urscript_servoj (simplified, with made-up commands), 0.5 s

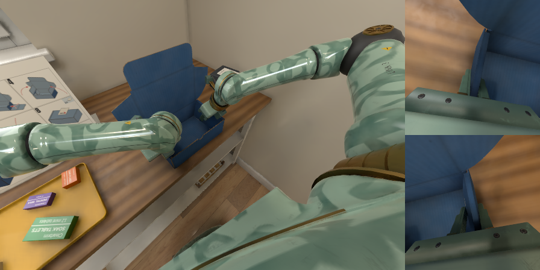R joints 115 60 -119 122 75 -63 79, 531 -248 834, 46 12 -88, 23 -97 -1, 26. L joints 101 3 -103 104 95 -109 152, 476 -28 821, 43 10 -90, 23 -97 0, 10. Torso joints 217. Base. Camera 182 -37 1242, 52 -30 -80, -49 -87 0
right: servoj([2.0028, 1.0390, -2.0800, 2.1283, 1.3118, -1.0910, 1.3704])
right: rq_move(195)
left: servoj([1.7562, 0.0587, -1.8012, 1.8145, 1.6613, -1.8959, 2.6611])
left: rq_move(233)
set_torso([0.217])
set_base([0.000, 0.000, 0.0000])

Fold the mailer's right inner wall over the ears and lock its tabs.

right: servoj([1.9933, 1.0416, -2.0862, 2.1016, 1.3158, -1.0877, 1.3480])
right: rq_move(226)
left: servoj([1.7423, 0.0518, -1.8221, 1.8061, 1.6240, -1.8956, 2.6707])
set_torso([0.216])
